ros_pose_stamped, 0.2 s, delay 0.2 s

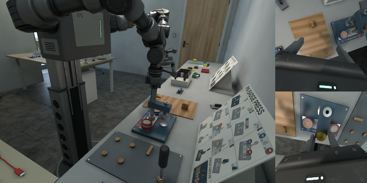R 509 -3 148, 0 0 -100, 43 -90 0, 43. L 507 242 196, 39 -23 -89, -50 -86 0, 110. Base. Camera 724 -625 451, -40 83 -38, 89 45 3
right_pose: {position: {x: 0.5086, y: -0.0028, z: 0.1477}, orientation: {x: 0.976, y: 0.219, z: 0.000, w: 0.001}}
right_gripper: {position: 0.0425}
left_pose: {position: {x: 0.5067, y: 0.2422, z: 0.1962}, orientation: {x: 0.939, y: -0.253, z: 0.225, w: 0.061}}
left_gripper: {position: 0.1100}
base: {forward: 0.0000, left: 0.0000, turn_left: 0.000}

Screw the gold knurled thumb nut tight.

right_pose: {position: {x: 0.5091, y: -0.0033, z: 0.1479}, orientation: {x: 0.776, y: 0.630, z: 0.000, w: 0.000}}
left_pose: {position: {x: 0.5067, y: 0.2423, z: 0.1964}, orientation: {x: 0.939, y: -0.253, z: 0.225, w: 0.061}}
